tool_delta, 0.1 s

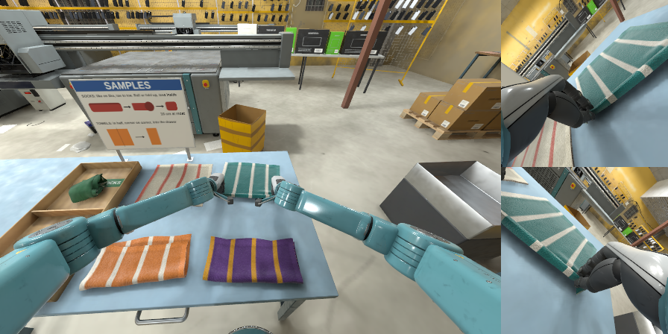R 100 542 430, 1 98 18, 5 -18 98, 0, tips 15 37 125, 22 52 126, 6 50 125. L -124 543 445, 1 98 19, -5 19 -98, 0, tips 17 -37 124, 22 -51 126, 7 -50 125. Base. Head 0 42. Camera 1384, 0 67 74, 100 0 0

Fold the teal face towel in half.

R500480485501501500500t504540479i497473486m499487493 L499520485499500500500t503464481i496526486m499512492 B500500500 E501499
